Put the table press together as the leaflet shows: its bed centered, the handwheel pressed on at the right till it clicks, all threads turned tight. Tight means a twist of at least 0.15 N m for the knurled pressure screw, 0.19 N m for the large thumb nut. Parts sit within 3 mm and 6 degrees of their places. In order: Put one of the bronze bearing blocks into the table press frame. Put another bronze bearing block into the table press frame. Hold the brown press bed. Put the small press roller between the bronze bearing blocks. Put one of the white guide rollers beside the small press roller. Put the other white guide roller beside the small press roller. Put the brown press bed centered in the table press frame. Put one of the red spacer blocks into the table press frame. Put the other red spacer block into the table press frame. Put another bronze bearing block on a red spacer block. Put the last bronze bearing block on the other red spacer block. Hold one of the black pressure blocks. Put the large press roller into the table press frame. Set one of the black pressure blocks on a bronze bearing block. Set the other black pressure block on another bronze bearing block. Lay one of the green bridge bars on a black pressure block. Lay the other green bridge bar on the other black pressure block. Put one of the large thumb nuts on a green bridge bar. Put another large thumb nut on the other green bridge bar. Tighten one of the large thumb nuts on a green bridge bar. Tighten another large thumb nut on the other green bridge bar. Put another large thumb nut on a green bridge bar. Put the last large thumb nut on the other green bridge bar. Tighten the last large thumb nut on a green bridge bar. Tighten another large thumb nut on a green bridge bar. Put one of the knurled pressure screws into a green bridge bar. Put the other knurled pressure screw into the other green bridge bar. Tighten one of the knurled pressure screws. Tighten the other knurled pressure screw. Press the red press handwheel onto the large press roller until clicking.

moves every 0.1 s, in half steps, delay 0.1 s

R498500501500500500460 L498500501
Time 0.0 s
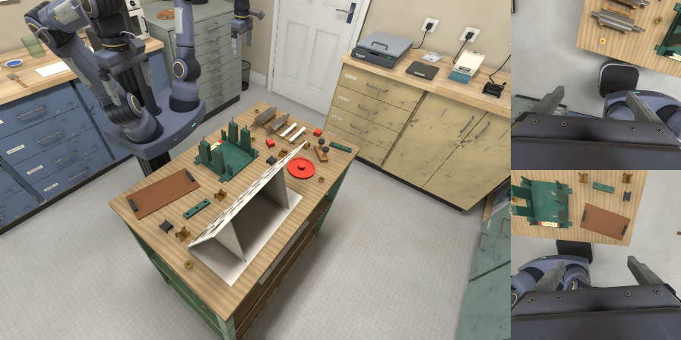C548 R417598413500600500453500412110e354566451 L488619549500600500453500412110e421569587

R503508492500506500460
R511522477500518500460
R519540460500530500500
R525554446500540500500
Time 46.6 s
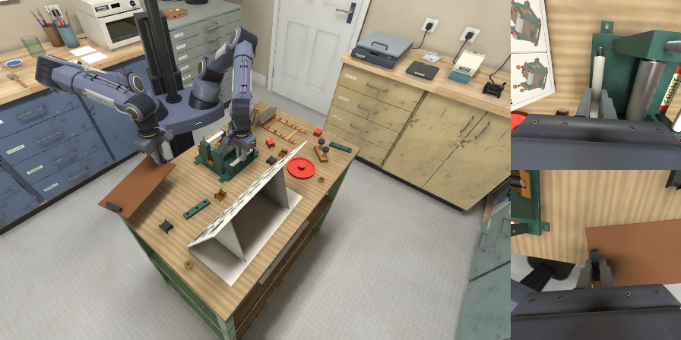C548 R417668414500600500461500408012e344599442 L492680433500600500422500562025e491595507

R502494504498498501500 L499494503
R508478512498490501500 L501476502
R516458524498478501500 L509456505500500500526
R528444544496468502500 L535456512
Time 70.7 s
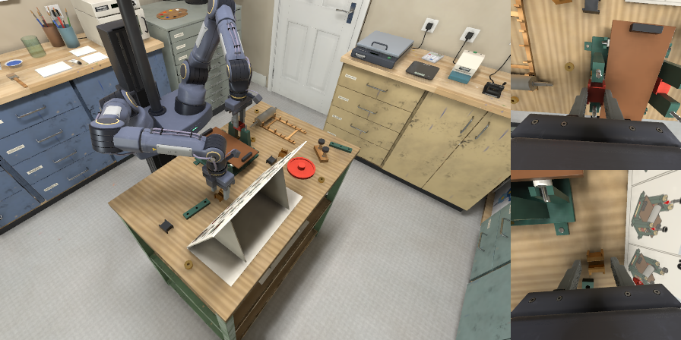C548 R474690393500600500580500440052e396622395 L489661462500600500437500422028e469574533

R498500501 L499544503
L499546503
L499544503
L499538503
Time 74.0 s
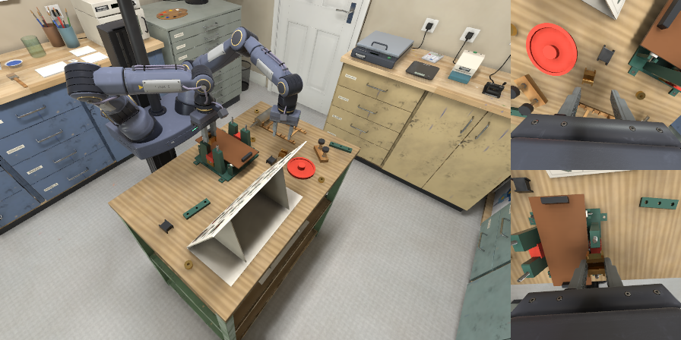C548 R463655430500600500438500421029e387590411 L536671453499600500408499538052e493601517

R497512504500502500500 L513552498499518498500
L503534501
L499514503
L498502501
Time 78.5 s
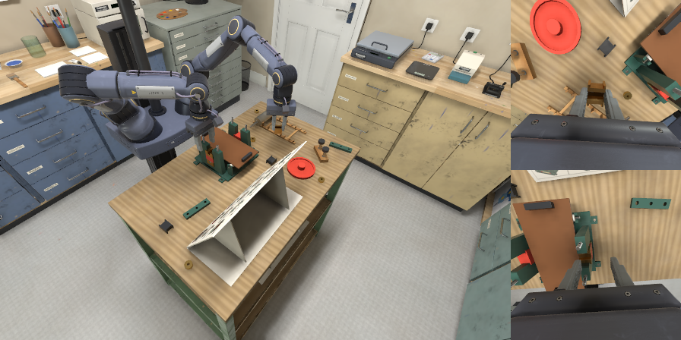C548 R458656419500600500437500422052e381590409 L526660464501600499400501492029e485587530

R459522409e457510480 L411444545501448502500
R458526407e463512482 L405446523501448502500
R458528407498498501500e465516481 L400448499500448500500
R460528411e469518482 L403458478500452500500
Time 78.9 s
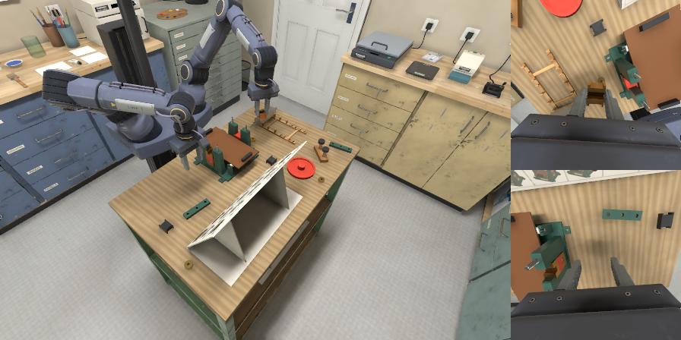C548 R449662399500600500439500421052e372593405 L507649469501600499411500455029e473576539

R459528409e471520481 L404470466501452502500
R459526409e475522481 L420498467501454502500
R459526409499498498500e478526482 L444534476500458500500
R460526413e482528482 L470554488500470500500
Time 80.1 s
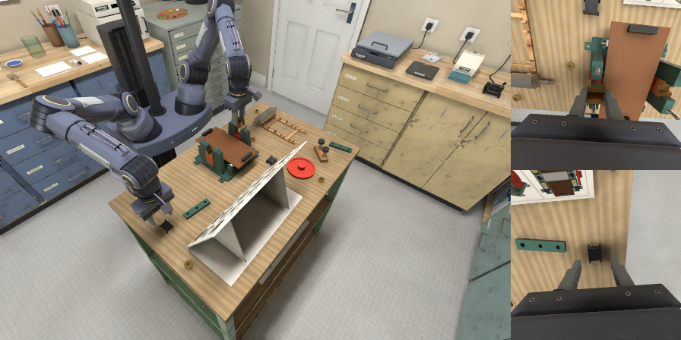C548 R431679358500600500440500420052e363606396 L488657462500600500437500422029e468574534

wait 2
R499498503
hold
R500496504 L502498504
R500496504
hold
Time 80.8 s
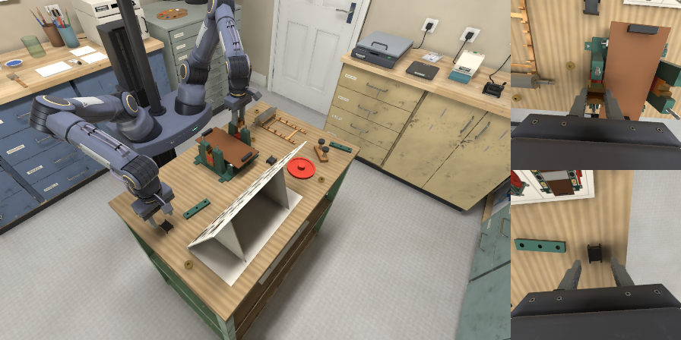C548 R431679359500600500440500420052e363606396 L489657462500600500437500422029e468574534

hold
R499522503 L499506503
R501546502500498500500 L497514504
R501552502e501530484 L499514503
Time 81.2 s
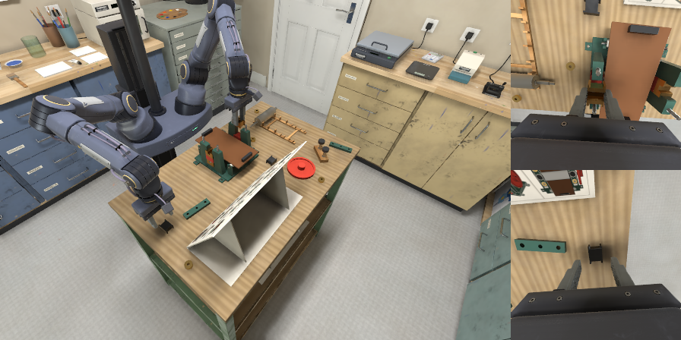C548 R431683359500600500440500420052e364608395 L488658462500600500437500422029e469574534

R499542503499500498467 L499512503
R500524504499500498500 L499512503
R499506503 L499514503
L499524503
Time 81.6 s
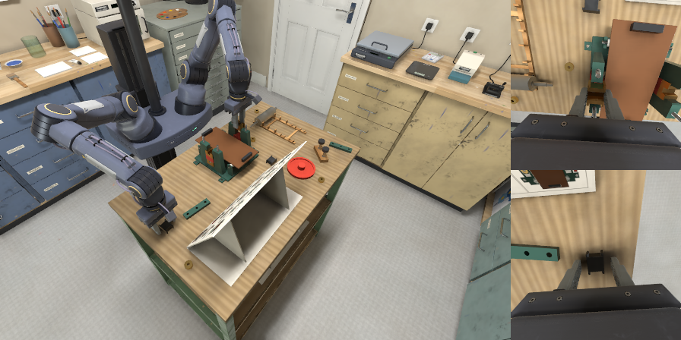C548 R431690359500600500441500419052e363611393 L488662462500600500437500422029e469575533

L499532503
L499538503
L499534503
L499520503
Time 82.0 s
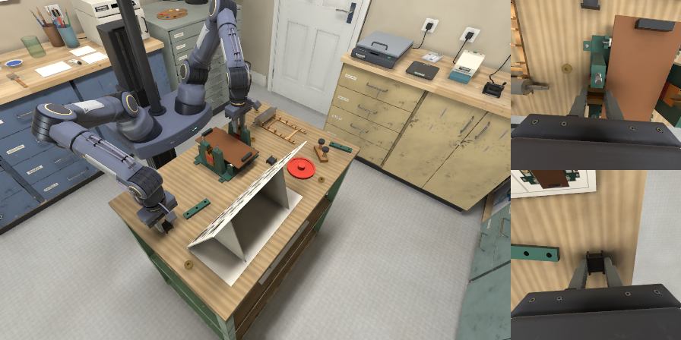C548 R431691359500600500441500419029e363611393 L488669462500600500437500422029e471576531

hold
hold
L499500503500500500510
L499500503500500500508
hold
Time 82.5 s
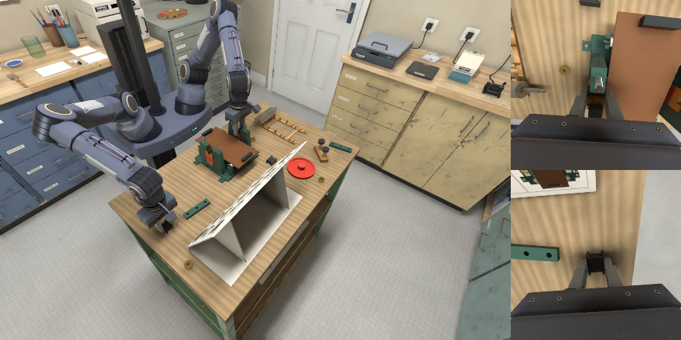C548 R431691359500600500441500419028e363611393 L488671462500600500437500422029e471576530

hold
R499496503 L499494503
R499484503500504500500 L499474503
R499472503500508500500 L499452503
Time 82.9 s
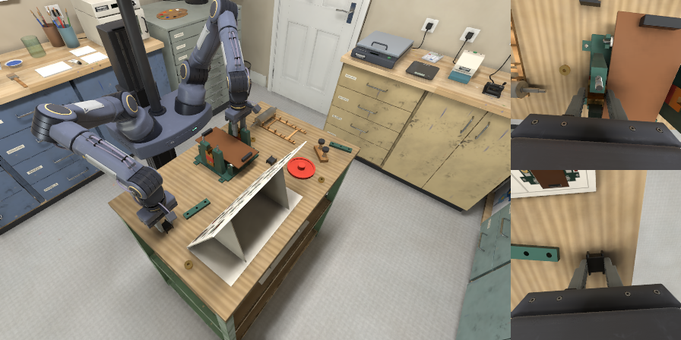C548 R431690359500600500441500419028e363610394 L488670462500600500437500422037e471576531

R501468502500518500500 L499436503500498500500
R501470502500526500500 L503432505500494500529
R499476503500528500500 L509450520500480500500
R499478503500528500500 L517474536500466500500
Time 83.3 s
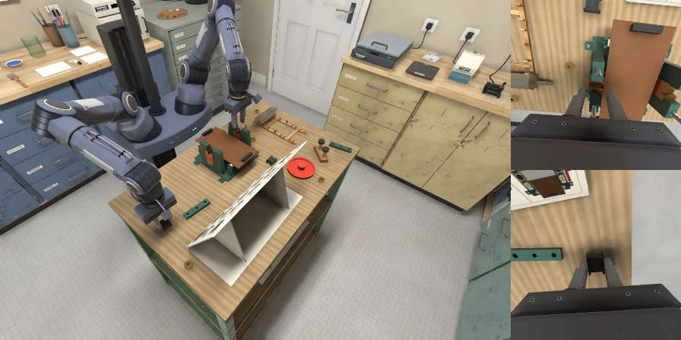C548 R431684359500600500429500429028e364607395 L489657463500600500440500420037e467573536

R499482503500524500500 L528494553500452500500
R501486502500516500500 L536504567500442500500
R499490503500508500500 L537512573500436500500
R499494503 L537516573500436500500
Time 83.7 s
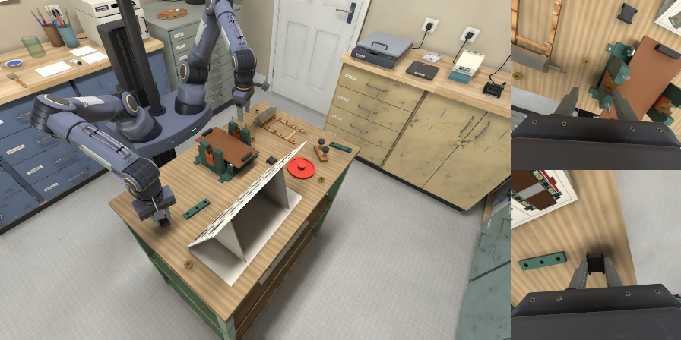C548 R431681359500600500420500441028e364605396 L495656475500600500475500403066e465571543

L538518575500434500500
L540518574500434500500
L537518573500436500500
L538520575500434500500
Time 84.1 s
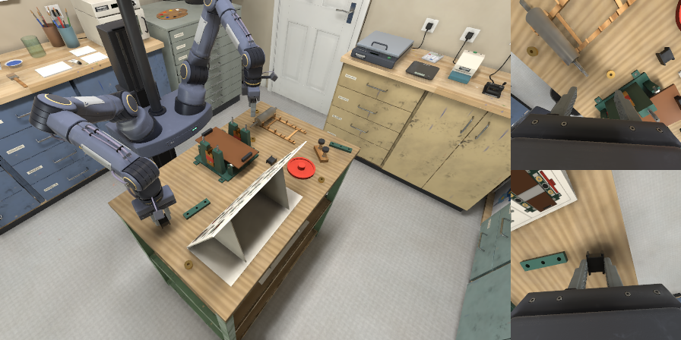C548 R431681359500600500419500441028e364605396 L504660490500600500524500403066e463570550

L538520575500434500500
L537520573500434500500
L533518564500442500500
L526518550502456499500
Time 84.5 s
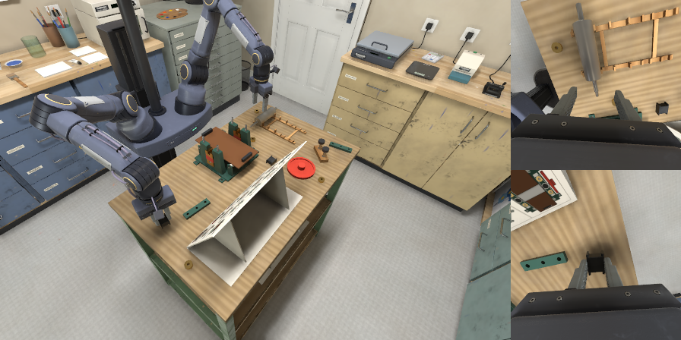C548 R431681359500600500419500441028e364605396 L512665506500600500568500426066e462570554

L515528531502476499500
L505534515
L501524506
hold
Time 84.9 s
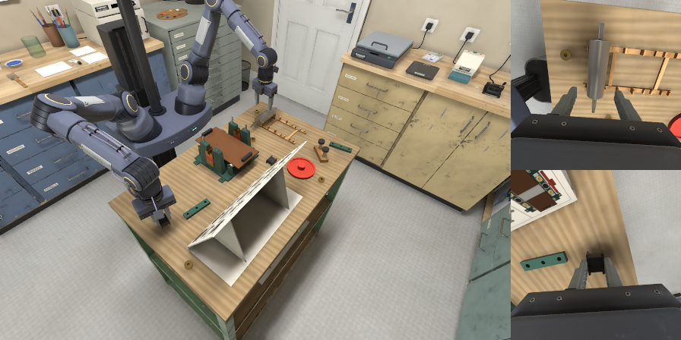C548 R431681359500600500419500441028e364605396 L515671511499600501578501438066e464571553

hold
hold
hold
L508512512
L517528521497500499500
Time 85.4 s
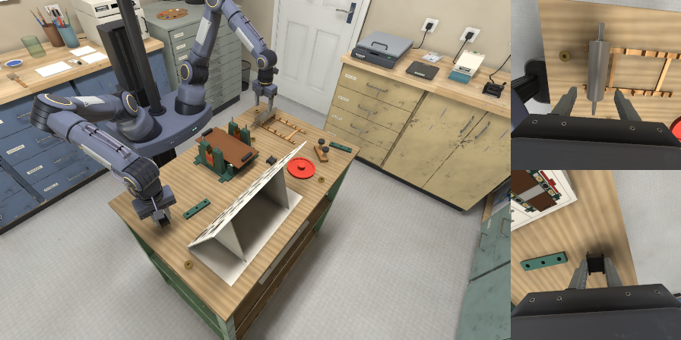C548 R431681359500600500419500441028e364605396 L515672511500600501578500437066e465571553

L517538521
L510540515
L505542511
L501542506
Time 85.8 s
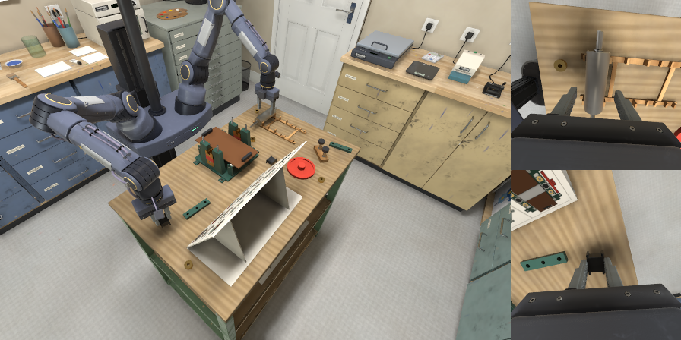C548 R431681359500600500419500441028e364605396 L519680515500600500578500437066e469573550

L499536503e523514491
L498530501500500500465
L498518501
L499508503
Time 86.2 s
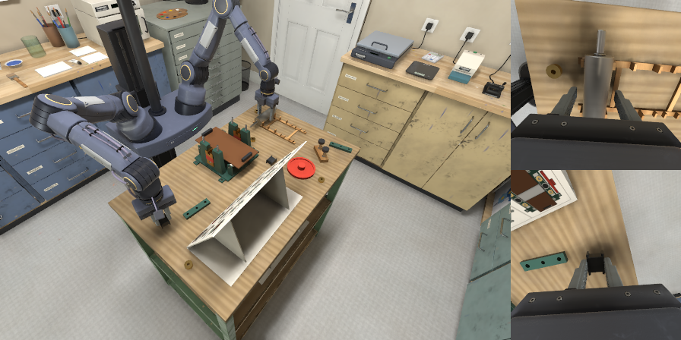C548 R431681359500600500419500441028e364605396 L519688515500600500578500437065e473575549

hold
hold
hold
hold
L498476501
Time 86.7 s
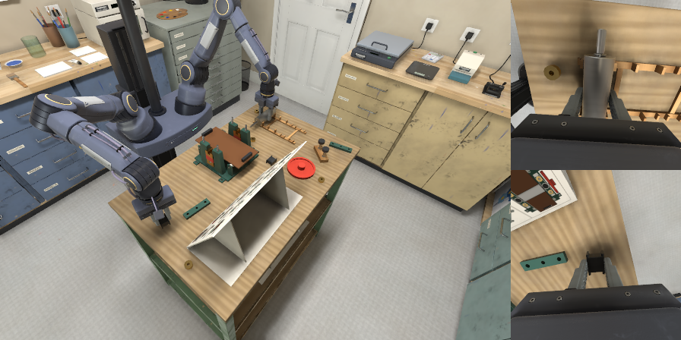C548 R431681359500600500419500441028e364605396 L519688515500600500578500437044e473575548

L498450501
L501416497
L498388496
L492380488
